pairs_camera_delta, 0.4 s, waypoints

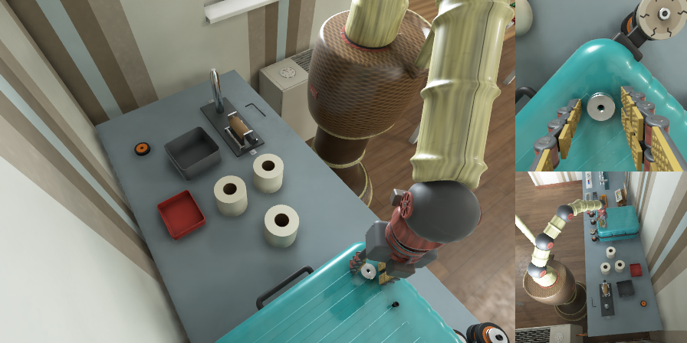R 231 202 590, 1 55 83, 99 13 -11, 46. Base. Camera 828, -2 -56 -83

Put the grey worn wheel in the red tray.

position x=+22 y=-36 z=-15 rotation rx=+0.0 ry=+7.2 rz=+10.4 grip=+26 | base forward=+0 left=+0 turn_left=+0.0
